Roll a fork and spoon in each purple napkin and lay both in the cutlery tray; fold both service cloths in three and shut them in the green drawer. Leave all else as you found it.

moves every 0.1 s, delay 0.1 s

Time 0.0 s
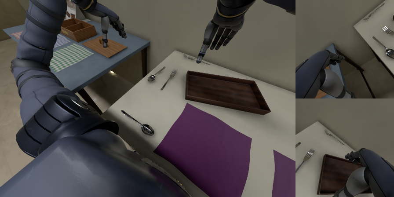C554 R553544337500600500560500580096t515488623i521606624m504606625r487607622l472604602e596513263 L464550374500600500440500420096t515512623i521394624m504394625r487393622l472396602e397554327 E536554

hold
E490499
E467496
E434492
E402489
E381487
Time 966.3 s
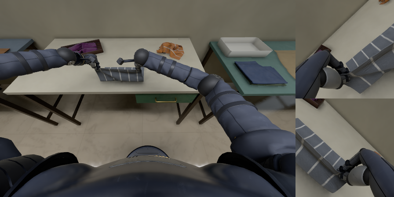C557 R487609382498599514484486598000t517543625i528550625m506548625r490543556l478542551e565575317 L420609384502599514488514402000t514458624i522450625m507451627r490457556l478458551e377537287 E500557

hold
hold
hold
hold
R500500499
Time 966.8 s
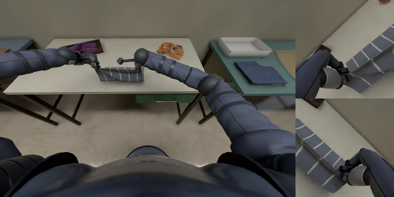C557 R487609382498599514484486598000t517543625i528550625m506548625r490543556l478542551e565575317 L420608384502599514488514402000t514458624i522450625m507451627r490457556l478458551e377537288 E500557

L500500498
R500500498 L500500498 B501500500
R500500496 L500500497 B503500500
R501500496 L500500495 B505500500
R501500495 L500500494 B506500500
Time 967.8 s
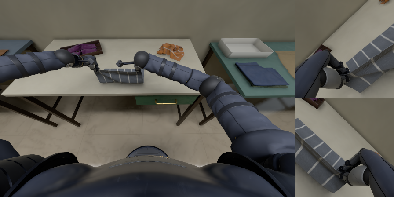C557 R487609377498599514484485598000t517543625i528550625m506548625r490543556l478542551e567576317 L419608379502599515488515402000t514458624i522450625m507451627r490457556l478458551e375538284 E500557

R500501488 L500500488499500500500 B513500500
R501500486 L500499486 B513500500
R501500485 L500500485 B514500501
R500500484 L501500485 B515500501
R500500485 L500500485 B516500500
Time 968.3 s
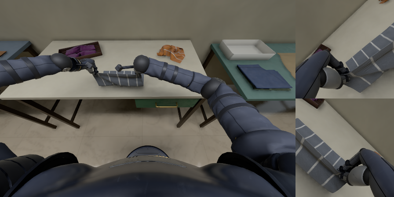C557 R487609370498599514484485598000t517543625i528550625m506548625r490543556l478542551e569578316 L419608372502599514488514402000t514458624i522450625m507451627r490457556l478458551e371539278 E500557

R500500485e503498500 L500500485 B516500500
R500500484e503499500 L500500484 B516500500
R500499484 L500500483 B516500500
R500500483 L500500483 B516500500
R500500484 L500499484 B516500500
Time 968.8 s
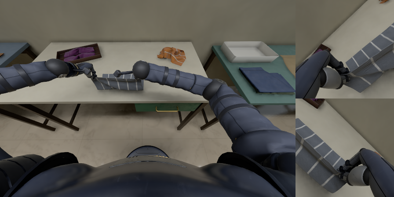C557 R487609361498599514484486598000t517543625i528550625m506548625r490543556l478542551e571579315 L419608363502599514488514402000t514458624i522450625m507451627r490457556l478458551e368541271 E500557

R500500484 L500500484 B516500500
R500500484 L500500485 B516500500
R500500485 L500500485 B515500500
R501500486 L501500485 B514500500
R501499486 L501500485 B514500501
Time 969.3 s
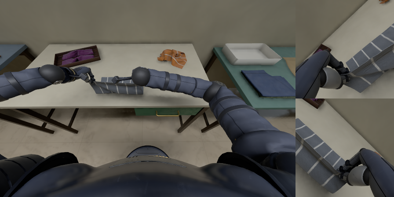C557 R487609352498599514484486598000t517543625i528550625m506548625r490543556l478542551e571582314 L419608354502599514488514402000t514458624i522450625m507451627r490457556l478458551e365543263 E500557

R500499486 L500500487 B513500501
R499500488 L500500489 B512500500
R500500489 L500500489 B511500500
R500500490 L500500490 B510500500
R500500491e500497501 L500500491 B508500500
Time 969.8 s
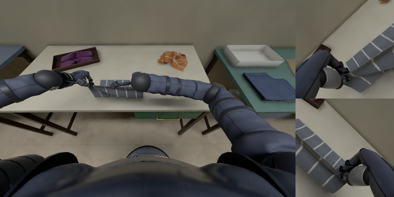C557 R487609345498599514484486598000t517543625i528550625m506548625r490543556l478542551e571583313 L419608347502599514488514402000t514458624i522450625m507451627r490457556l478458551e364545257 E500557

R500500492e500498501 L500500492 B507500500
R501500494 L500500493 B506500500
R500500495 L500500495 B505500500
R500499497 L500499497 B503500500
B502500500
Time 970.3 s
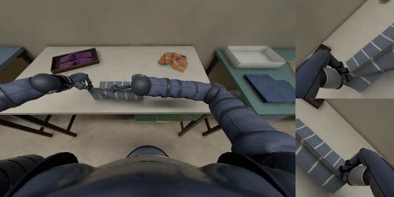C557 R487609341498599514484486598000t517543625i528550625m506548625r490543556l478542551e571583313 L419608343502599514488514402000t514458624i522450625m507451627r490457556l478458551e363546253 E500557

hold
hold
R500501511495500499500 L500501511496500501500
R500502522491500499500 L501503523491500501500
R501505527489500499500 L501505528489500501500
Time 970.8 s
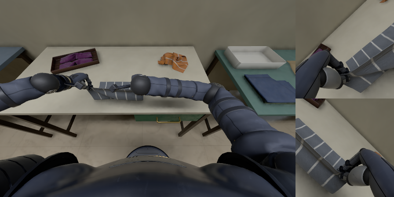C557 R487609343499599511484489598000t517543625i528550625m506548625r490543556l478542551e571583314 L419609345501599511488512401000t514458624i522450625m507451627r490457556l478458551e364546256 E500557

R501506526489500498500 L501506527489500501500
R500506523490500498500 L501506523490500502500
R500506521491500499500 L500507521490500502500
R500508520491500499500 L500509521491500501500
R500511520491500499500 L500511521492500501500e515494528
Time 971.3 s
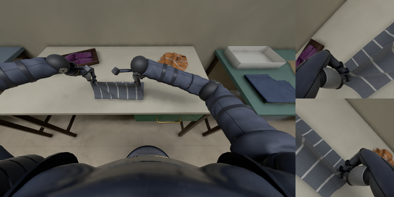C557 R487613355501600491484509598000t517544625i528550625m506548625r490543556l478542551e567580315 L420612358499600491488491401000t514458624i522450625m507451627r490457556l478458551e370540276 E500557

R499513520492500499500 L499513521492500501500e516495527
R500514518493500498500 L499514520492500501500
R500514515493500499500 L500515516492500501500
R500514514492500499500 L500515513492500501500m497516489
R499514511492500499500 L500514511493500501500
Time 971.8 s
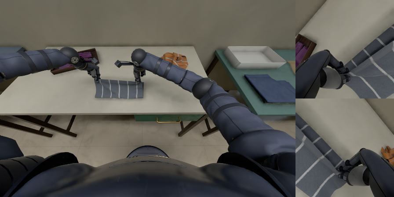C557 R487620365504597475485525596000t517544625i528550625m506548625r490543556l478542551e560579316 L419620368497597475488474404000t514458624i522450626m507451627r490457556l478458551e380540291 E500557

R500514509493500499500 L500514509493500501500
R500514508494500498500 L500514507493500501500
R500514506493500498500 L501514507493500501500
R500514505493500499500e487492502 L500514506493500501500
R500513504494500499500e489489503 L500514503493500501500
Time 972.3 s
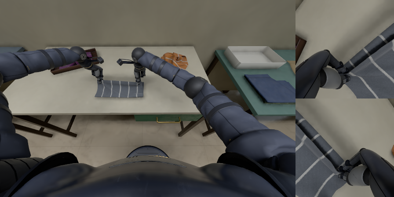C557 R487628369507592461485540591000t517544625i528550625m506548625r490543556l478542551e551578317 L419627372496592461489461409000t514458624i522450626m507451627r490457556l478458551e388544301 E500557

R500507502496500499500e492492502 L500508501
L500502500
L500499500500500500500
hold
hold
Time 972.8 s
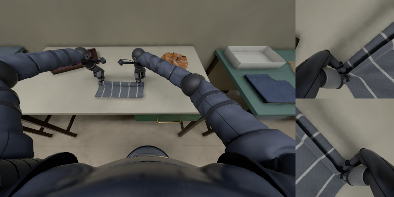C557 R487631370508589455486546588000t517544625i528550625m506548625r490543556l478542551e548574317 L419631373495589455489455411000t514458624i522450626m507451627r490457556l478458551e392547304 E500557

R500501500 L500501499
R500502499t501528486 L500502498m497516490
Rt500519491i494491496m499493495r500499502l500499501e503496501 Lt503481491i499509496m498509493r500501502l500501501
R500500500t499502497i496502499m500505499r500499504l501498506 Lt501498497i501496500m499496497r500502507l501502505
Rt498489500i497510500m501513501r500497507l501498505 L500500500t500510500i501491500m500488498r500502506
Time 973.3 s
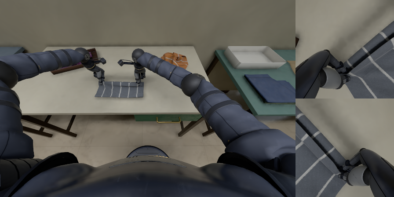C557 R487632370508589455486546588000t517544625i527550626m505548625r490543556l478541551e548574318 L419631373495589455489455411000t515457624i523449626m507450627r490457556l478459551e392547304 E500557

Rt498486500i497512499m502515501r500498507 Lt500513501i500487500m500488499r500501507l501501507
Rt498486501i498511499m501512501r500499505l500500502 Lt500513502i500490499m500490500r500501505
Rt500494500i499505500m500504500r500500502 Lt500505501i500496500m500497501r500500502l500501502
Rt500499500i501500500m500499500r500500502l500500502 Lt500501500r500500501l500500501
Rt500502500i501498500m500498500 Lt500499500m500501500
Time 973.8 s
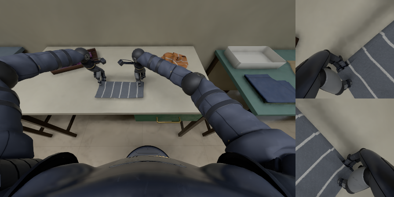C557 R487631370508589455486546588019t515530624i523564625m507564625r490540565l478539557e548573318 L419632373495589455489455411019t515470624i524436625m506436625r490460565l479461559e392547304 E500557

R500500501l500500502e501496501 L500500501i500501500
R500500502t500501500e501494501 L500500502
R501500503l501500501e500494501 L500500502
R500500503t500497500i500503500m500503500e499494501 L500499503t500503500i500497500m500497500
R500500505502501501500e501495502 L500499505501500500500
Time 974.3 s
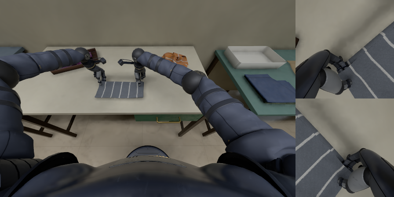C557 R487632371508589455486546588016t515531624i524562625m507562625r490540566l478539559e548571318 L419632373495589455489455411016t515469624i524437626m506437625r490460566l479461560e392547305 E500557

R501499508504500501500e502495502 L499499508503500500500t500502500
R502499510504500501500e501494502 L499500510504500500500
R502500511504500500500e499494501 L498500511504500500500
R502500510504500500500 L498500510504500499500
R501498508504500501500t501496500i500504500m500504500 L498499507504500499500t500504500i500497500m500496500
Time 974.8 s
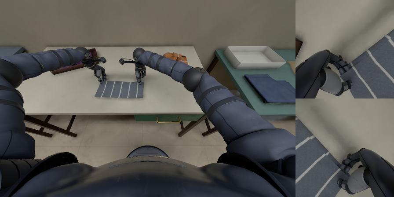C557 R487632376507592460486540590022t514528624i524565625m507565625r490540566l479539559e548568319 L419632378495591460489459409022t515472624i524435626m506435625r490460566l479461560e394548306 E500557

R502495505505499501500 L497495503506501500500i500496500
R503490501507499501500t500497500 L498490499507502500500
R503484499507499502500 L499484497507501499500
R503478499507498502500 L499477498508501498500e486487487
R503473499507498501500 L498473499508502499500e487485487
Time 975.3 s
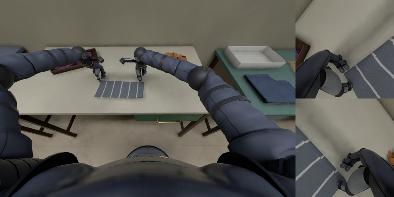C557 R488628378505595470484530594029t515525624i524569625m507569625r490540566l479539559e554567320 L418628380496595470487470406030t515475624i524431626m506431625r490460566l479461560e389546302 E500557

R503472499507499501500 L498472499507502499500e488487487
R502482499 L499482499
hold
R500500501500500500500
hold
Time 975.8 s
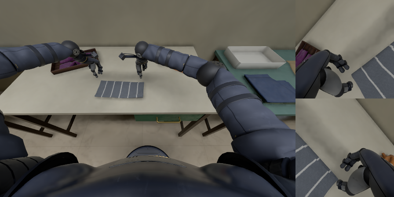C557 R489617378504598480482521596029t515525624i524569625m507569625r490540566l479539559e561563321 L417617380497598480484479403030t515476624i524431626m506431625r490460566l479461560e384540297 E500557

R503500500 L502499500501500500500
R518498502503499501500 L515495499503501500500
R535496505506498502500 L528491500505502499500
R544496506507498502500e544500494 L536489501507503498500
R544496506506499502500e543498491 L537489501507504498500
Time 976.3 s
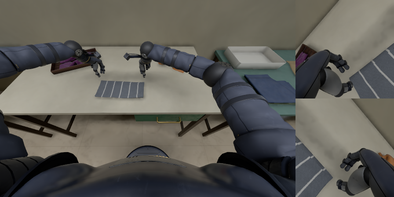C557 R498616380503599484480516597029t515525624i524569625m507569625r490540566l479539559e570563320 L423616381497599484483483403030t515476624i524431626m506431625r490460566l479461560e385540297 E500557

R543496506506499502500e541499489 L534489501507503498500
R542496506507498502500e541500486 L532489501507503498500
R542496506507498501500 L533490500507503498500
R542496506507499501500 L535489501507503498500e509494508
R543497506506499502500 L535490501507503499500
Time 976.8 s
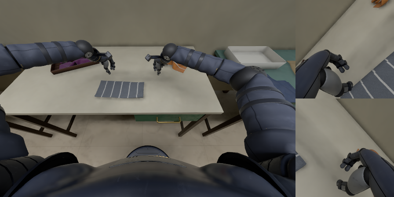C557 R521614384500600498477502597029t515525624i524569625m507569625r490540566l479539559e593563313 L443610381500600497476498403030t515476624i524431626m506431625r490460566l479461560e388537300 E500557

R543496506506498502500 L534490501507503499500
R542496506507498502500 L533490501507503498500
R542496507507498502500 L534489501507504498500
R542496507507498501500e526496479 L534490500506504498500
R539497506506499501500e522495481 L531491500506503498500
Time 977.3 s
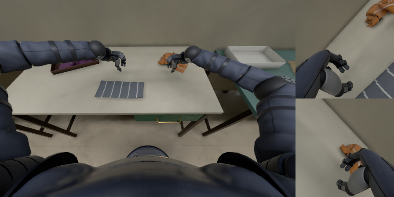C557 R545612388497599511474489596029t515525624i524569625m507569625r490540566l479539559e610564302 L462604383503599511470511405030t515476624i524431626m506431625r490460566l479461560e393536305 E500557

R524498503504500501500 L519495500
R508499501 L506498500
R499500500500500500500 L499500501501500500500
R498500500
hold
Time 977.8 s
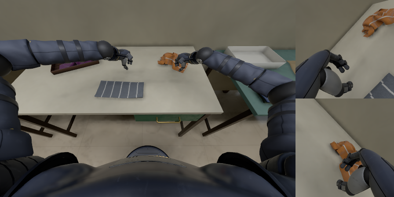C557 R556611389495598517473482595029t515525624i524569625m507569625r490540566l479539559e616562296 L471601383505599516468517407030t515476624i524431626m506431625r490460566l479461560e396537307 E500557

R502501503t500504500i500497500m500496500
R511508518497500499500t500505500i500496500m500495500
R520515534495501499500t500505500i500496500m500495500
R522517539495501499500t500504500i500496500m500495500
R521517537495501498500t500504500i500496500m500495500
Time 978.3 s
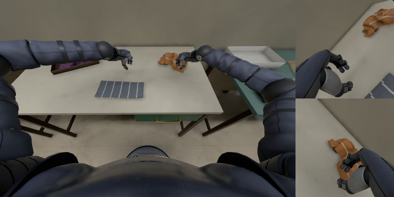C557 R560615397496599513474487595021t515529624i524565625m507565625r490540566l479539559e612563300 L471601383505598517468518407030t515476624i524431626m506431625r490460566l479461560e396537307 E500557

R519516531495501498500i500496500m500495500
R516515526495501498500t500504500i500496500m500494500
R512515520495502498500t500504500i500496500
R507515514496502498500t500504500i500495500
R504515507498501499500t500503499i499498500m500498499r500500499
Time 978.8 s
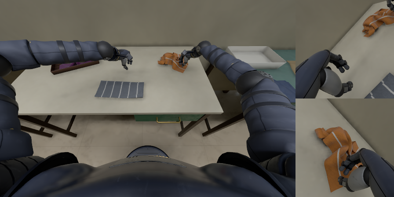C557 R570624413499600502475498597008t515535624i524559625m507556626r490540566l479539559e594565312 L471601383505598517468517407030t515476624i524431626m506431625r490460566l479461560e396537307 E500557

R502514503t501511496i499495498m499495497r500501498l500500498
R502513502t500502499i499499499m500499499r500500499l500499500
R501513502t500506498i499496499m500497499r500501498l500500499
R500512501t501510496i499495498m500495498r500500497l500500497
R500511500t502514495i499493498m499493497l501500497
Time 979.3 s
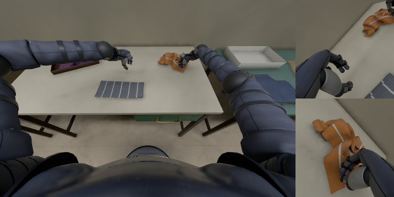C557 R572632415500600500476500597000t516542622i523554624m506553624r490540565l479539559e586569314 L471601383505598517468517407030t515476624i524431626m506431625r490460566l479461560e396537307 E500557

R500507500t501511496r500500497l501501498
Rt501508497i499495499m499496498r500500497l501501498
Rt499493503i501504502m501505502r500500502l500500504
Rm501505502r500499503 L500500500
R500501498i501505502 Lt500504500i500497500m500497500
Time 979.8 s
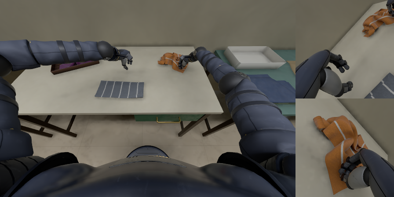C557 R571635415500600501476499597000t515543622i523553624m506552624r490540561l479540556e584570315 L471601383505598517468518407030t515476624i524431626m506431625r490460566l479461560e396537307 E500557

R496501489t500496501r500500502 L499500498t500505500i500495500m500495500
R492502478i501505501e536498486 L498500496
R490502472499501500500t500496501 L498499494
R489503471r500501501 L498499494501500499500
R489503472 L497500495
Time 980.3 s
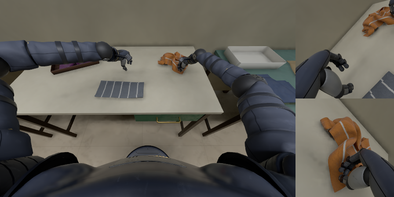C557 R568634408500600501477499597003t515538624i524557626m506556625r490540565l479539560e596569310 L470601381505598517468518407039t515480624i524426626m506426625r490460566l479461560e395537306 E500557

R489503472i500501500 L497500496e497497497
R490503472499501500500i501500500 L498500496
R490503472i500499500 L498499495501500500500
R490503472 L498500494
R490503472500501500500 L498500495
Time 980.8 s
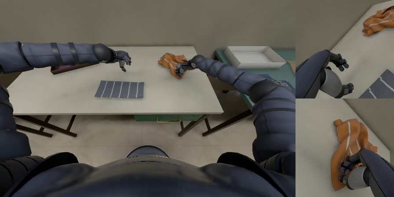C557 R562634393500600501478499598003t515538624i524557626m506556625r491541566l479539560e608568302 L468601379506598518468519407039t515480624i524426626m506426625r490460566l479461560e392537304 E500557

R490503473 L498500496
R490503474499501500500e510498491 L498500495
R490503474 L498500495501500500500
R490503473i500499500 L497500495
R490503473499501500500t501497501 L497500495
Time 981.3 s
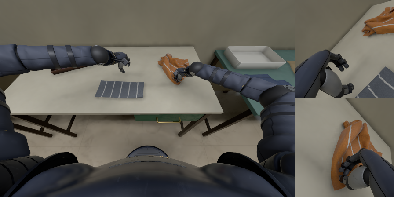C557 R557634379500600501479499598003t515538624i524557626m506556625r491541566l479539560e614568296 L467601376506598519468520407040t515480624i524426626m506426625r490460566l479461560e390537302 E500557

R490503474 L498499495501500499500
R491503474 L498499495
R491503474499501500500 L498500495
R491503474 L497500496
R491503474499501500500t501496500 L497500495
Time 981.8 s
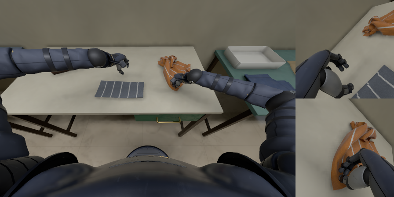C557 R551634366500600501481499598002t515538624i524556626m506556625r491541566l479539560e618570292 L466601373507598520468522408040t515480624i524426626m506426625r490460566l479461560e388538300 E500557

R490503475500501500500e504501495 L498500495501500500500
R491503475500501500500 L498500495
R491502475499502500500 L498500495
R491502475i500499500 L498500495
R491502476499501500500t500504499i499497499m500498499r500500499l500500499 L497499496501500500500
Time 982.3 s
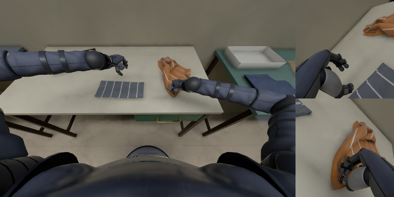C557 R546634353500600501483499599004t516536624i524555625m506556625r491541566l479539560e620571289 L465600370507597521468523408040t515480624i524426626m506426625r490460566l479461560e385539298 E500557

R491502476t500509497i499495498m500496498r500500497l500500497 L497499495
R491502476500501500500t500510497i499495498m499495498 L498500494
R491502476500502500500r499500497l501500497 L498500495
R491501476r499500497l501501498 L498500495501500499500
R491501477499501500500t501504499m500499500r500500497l501501498e498504501 L498500495
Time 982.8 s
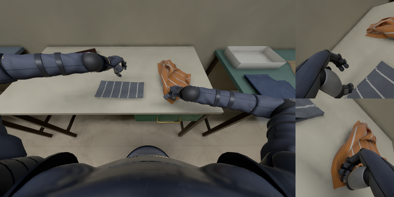C557 R541635340500600501486499599000t515543622i523552624m506552623r490540563l479539557e620574287 L463600367507597522468523408040t515480624i524426626m506426625r490460566l479461560e383539296 E500557

R491501477t501502500i500498500r500500497l500500498e497503502 L497500495
R491501477500501500500t500501500i500499500m501500500l500500498 L497499495
R491501477500502500500t500501500r500501498l500500498 L498500495501500500500
R492502477t500499500l500501499 L498500495
R492502478499501500500i500499500m500501500r500501500l500500501 L498500495
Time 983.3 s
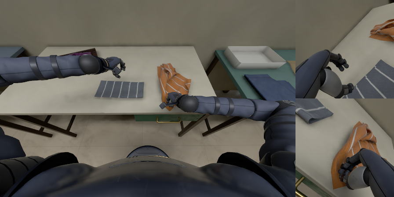C557 R536634328500600501488499599000t515542623i523552625m506552624r490541559l479540553e619577287 L462600365508597524468525409040t515480624i524426626m506426625r490460566l479461560e381540293 E500557

R492501479t500498501i500500501m500501501r500500502 L498499495e497497496
R495501487500501499500t500498501r500500503l500499502 Le500497499
R498502495i500501500r500500503l501499502
R500502499499500500500r500500503l501500503
L500501500
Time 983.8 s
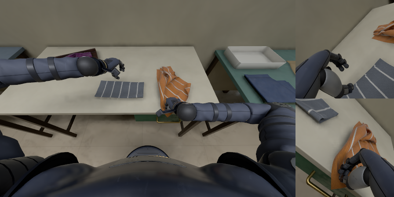C557 R533634320500600501490499599000t515540624i523552625m507553625r490541561l479540555e616581287 L461600363508597524468525409040t515480624i524426626m506426625r490460566l479461560e380540292 E500557

Rr500499502l500500502
hold
hold
R501496500500499500500
R501490500500498500500r500500501
R501486502500498500500t500498500i500503500m500503500r500500502l500500501
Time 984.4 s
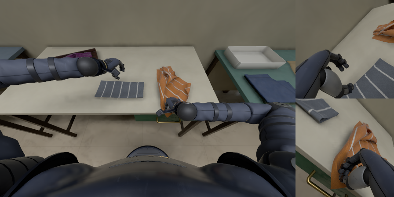C557 R533634320500600500489500599000t515540624i523552625m507553625r490540564l479539558e617580287 L461600363508597524468525409040t515480624i524426626m506426625r490460566l479461560e380540291 E500557

R501485502500498500500
R501487503500498500500l500500501
R502488504500497500500t500495501i500506501m500505501
R503489504500494500500t500487501i500514501m500513501
R504490505500491500500t500482500i500516500m500517500
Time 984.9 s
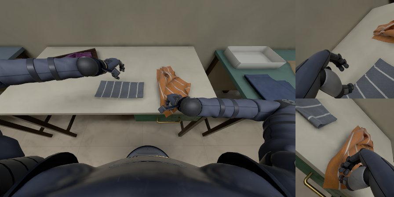C557 R534627321500600500484500599005t515537624i523557625m507557625r490540566l479539559e619576287 L461600363508597524468525409040t515480624i524426626m506426625r490460566l479461560e380540291 E500557

R507491506500490500500i500513500
R511491508500489500500t500493500e516481488
R514491509500489500500e515478487
R516492510500490500500e515482484
R518492512500490500500e515484482
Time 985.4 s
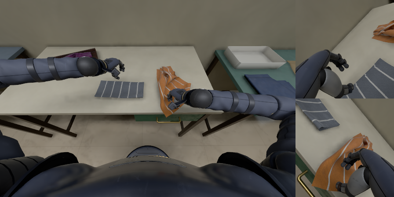C557 R539621325500600500466500594039t515519624i523574626m507574625r490540566l479539559e626566282 L461600363508597524468525409040t515480624i524426626m506426625r490460566l479461560e380540291 E500557

R521492514500490500500
R523492515500490500500
R525492516500489501500
R528493517500489500500
R530494518500490500500
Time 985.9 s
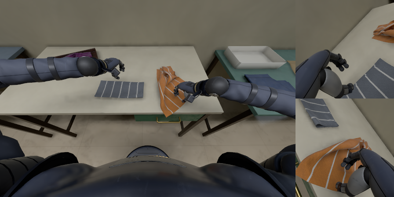C557 R551617333500600500448500585039t515519625i523574626m507574625r490540566l479539559e633558272 L461600363508597524468525409040t515480624i524426626m506426625r490460566l479461560e380540291 E500557

R532494520500490500500
R534495521500489500500
R536495522500489500500
R537495522500489500500
R539496523500489500500
